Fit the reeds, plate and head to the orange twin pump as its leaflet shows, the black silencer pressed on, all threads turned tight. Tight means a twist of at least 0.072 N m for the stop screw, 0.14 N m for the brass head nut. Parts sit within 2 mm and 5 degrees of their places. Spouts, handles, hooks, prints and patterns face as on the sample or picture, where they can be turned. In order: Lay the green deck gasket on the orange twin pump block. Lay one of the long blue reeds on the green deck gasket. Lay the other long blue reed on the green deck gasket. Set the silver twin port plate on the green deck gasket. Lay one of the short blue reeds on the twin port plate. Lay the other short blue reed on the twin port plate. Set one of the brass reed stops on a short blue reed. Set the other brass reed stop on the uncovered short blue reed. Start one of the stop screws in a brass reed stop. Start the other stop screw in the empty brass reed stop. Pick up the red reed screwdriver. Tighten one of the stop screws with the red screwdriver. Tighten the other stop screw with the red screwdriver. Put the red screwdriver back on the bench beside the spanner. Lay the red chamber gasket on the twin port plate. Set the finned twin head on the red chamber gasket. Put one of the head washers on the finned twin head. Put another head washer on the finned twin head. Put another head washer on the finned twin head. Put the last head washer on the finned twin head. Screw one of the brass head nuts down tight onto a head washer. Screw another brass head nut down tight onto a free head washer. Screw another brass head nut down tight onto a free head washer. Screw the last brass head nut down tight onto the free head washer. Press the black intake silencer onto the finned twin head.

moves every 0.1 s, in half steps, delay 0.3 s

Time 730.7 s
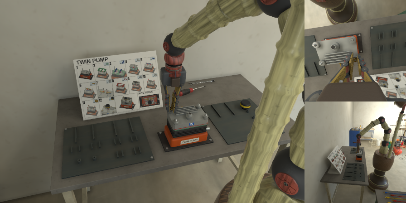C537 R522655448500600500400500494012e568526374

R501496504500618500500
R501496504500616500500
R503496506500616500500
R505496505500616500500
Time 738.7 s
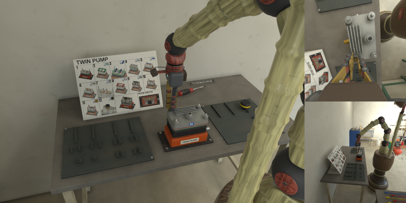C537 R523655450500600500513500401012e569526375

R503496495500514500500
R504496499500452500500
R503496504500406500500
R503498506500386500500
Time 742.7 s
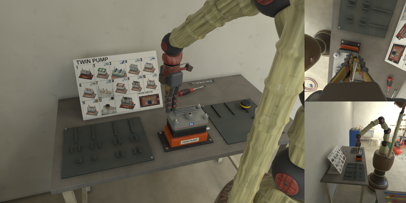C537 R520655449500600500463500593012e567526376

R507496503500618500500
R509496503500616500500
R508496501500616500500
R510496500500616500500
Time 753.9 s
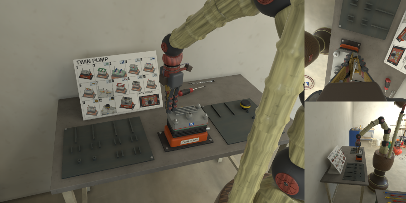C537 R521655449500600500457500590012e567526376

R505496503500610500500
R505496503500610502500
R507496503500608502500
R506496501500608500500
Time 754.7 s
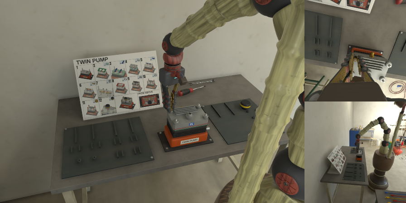C537 R521655451500600500593500538012e567526377

R506496499500538500500
R506496499500538500500
R506496499500540500500
R506496497502540500500
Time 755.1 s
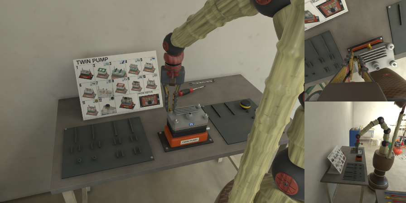C537 R522656451500600499600500490012e567526377

R506496497502538500500
R506496497500538500500
R506496497500540500500
R506496497500540500500
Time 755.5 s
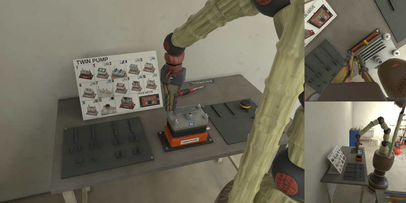C537 R522656451500600499594500465012e568526377

R506496497500540500500
R506496497500540500500
R506496497500540500500
R506496497500540500500
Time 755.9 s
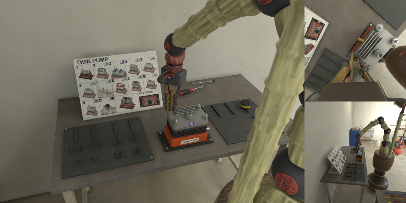C537 R523656451500600500577500436012e568526377

R506496497500538500500
R504496497500528500500
R504496497500520500500
R502496498500496500500
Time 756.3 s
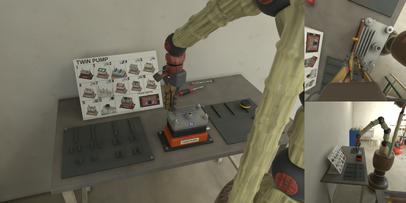C537 R523656450499600500555500417012e568526376

hold
hold
hold
hold
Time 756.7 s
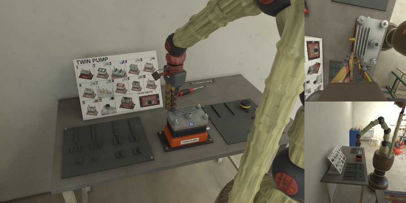C537 R523656450499600500546500411012e568526376

R502496498500500500510
hold
hold
hold
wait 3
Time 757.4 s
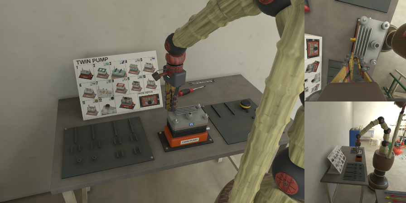C537 R523656450500600500548500412013e568526376

hold
R504484499
R510470498500498500500
R533460501500492502500
R559458502500484500497
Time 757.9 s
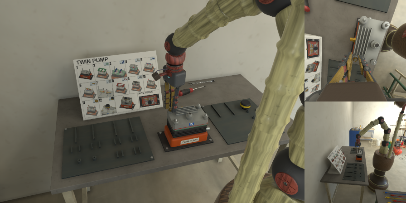C537 R523655450500600500547500412022e568526376

R584474504500476500500
R600496506500470500500
R609508506500468498500
R607508508502468498500
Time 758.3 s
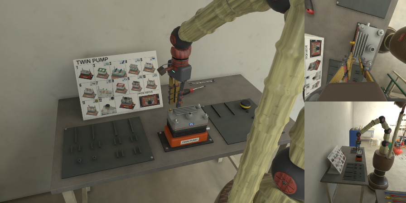C537 R530648451499600500553500415022e573523372

R607512507502468498500
R606516505502468498500
R606522505500468498500
R605526507500470498500
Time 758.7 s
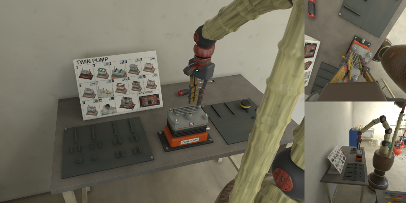C537 R552649453499600500571501430019e581521370

R605530507500470498500
R604530505502468498500
R602532505502468498500
R602532505502468498500
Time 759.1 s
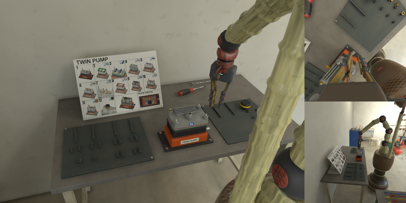C537 R574654454498600500585501448019e587522371

R602532505501468496500
R603532507501468496500
R603532507500468498500
R603532507500470498500
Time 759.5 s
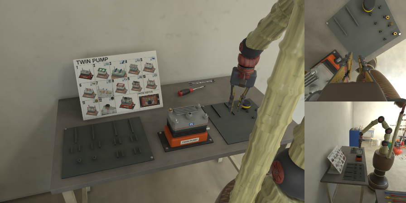C537 R593660455498600500594502467019e594524376

R602532505502470498500
R600532506502468498500
R600532506502468498500
R598532506501470496500
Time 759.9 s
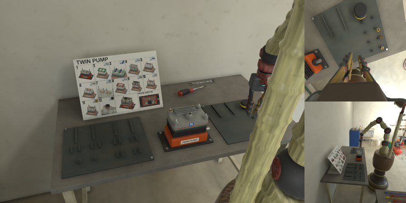C537 R618669457498600499600502493019e602528382

R584534504501474496500
R563536504500478498500
R535534502500488498500
R512526502
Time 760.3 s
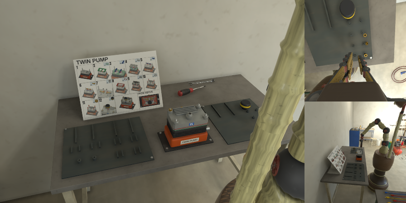C537 R640676458498600500599502516019e613533389

R500512500
hold
hold
hold
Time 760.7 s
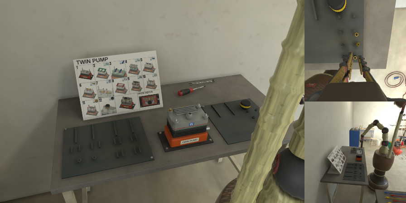C537 R649684459499600499597501526019e618538394

R500498498
hold
R498498498
R496498499
hold
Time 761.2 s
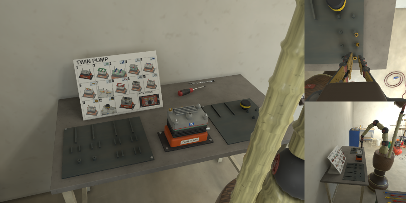C537 R649684459499600500597501526019e618539394

hold
R497496496
hold
R497502496
R497510496
R499514494
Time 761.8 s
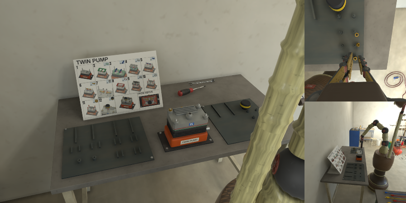C537 R648685459499600500597501526019e618539394

R499514496
R498510498
R498504498
hold
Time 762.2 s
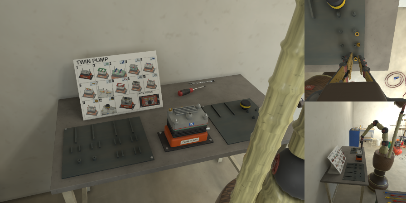C537 R648687459499600499597501526019e619540395

hold
R500496498500502500490
hold
hold
hold
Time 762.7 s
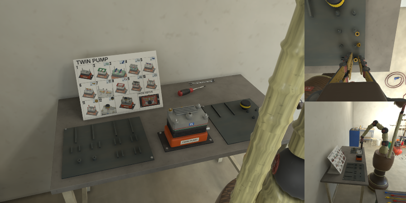C537 R648689459499600500597501526019e619541396

hold
hold
hold
R498496498502500500496
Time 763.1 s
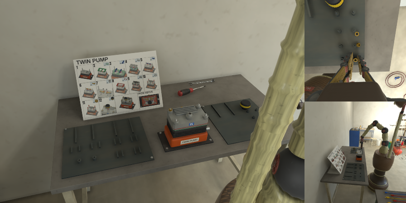C537 R648689459499600499597501525013e619541396

hold
R499496496500500500504
R500496498
hold
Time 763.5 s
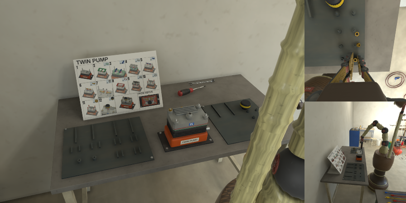C537 R648689459499600500597501525012e619541396

hold
R498488498
R497476496
R495458497
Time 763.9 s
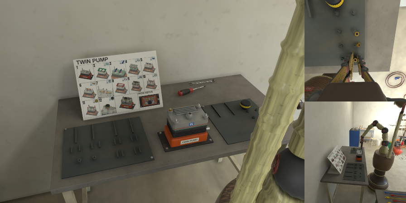C537 R648689459499600500597501525012e619541396

R487446496500494500500
R462448490500468500500
R434456483500438500500
R420462481500424498500
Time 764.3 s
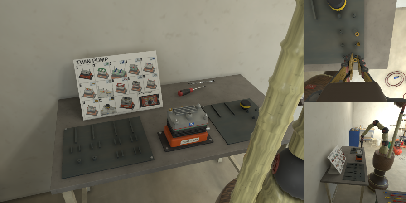C537 R648683459499600500597501525012e618538393

R415466480500424500500
R413468478498424502500
R415468478498422502500
R415466480500422502500
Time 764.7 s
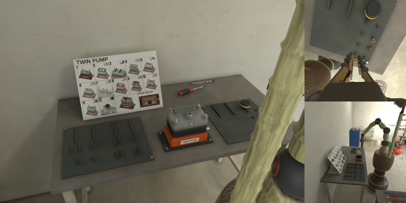C537 R634674455501600500576499565012e610532386

R414466480500424502500
R413466478498424500500
R415466478498424500500
R415466480500422502500
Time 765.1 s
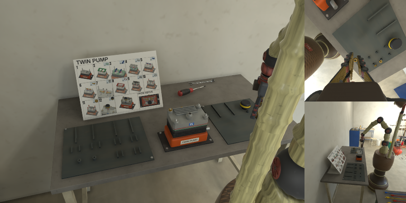C537 R616668451500600500528500596012e601526378

R415468480498422502500
R415466480498424502500
R415466480498424502500
R417466479498422502500
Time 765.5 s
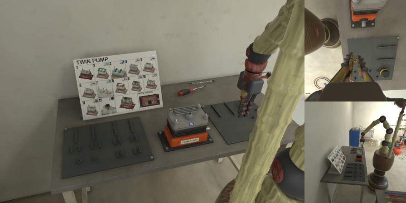C537 R597661447501600500471500596012e594522369

R417466479498422502500
R415468480498424502500
R418470481498424502500
R426474482498428502500
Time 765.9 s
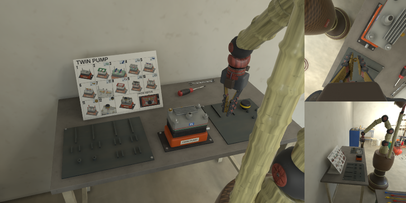C537 R581655443501600500428501569012e589520362

R439484484500438502500
R462502490500462502500
R485514494
R498512498
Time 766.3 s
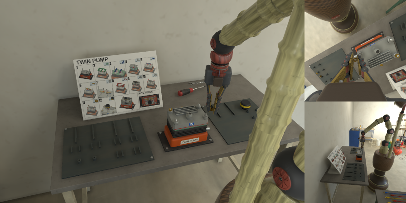C537 R561649439502600500401502514012e586518358

hold
hold
hold
hold
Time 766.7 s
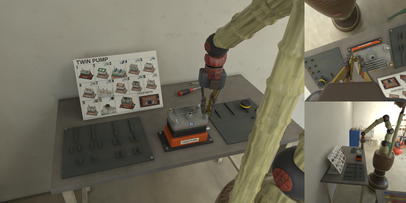C537 R558651438501600500400501503012e584519359

R502498500
R504498499
hold
R504496499
hold
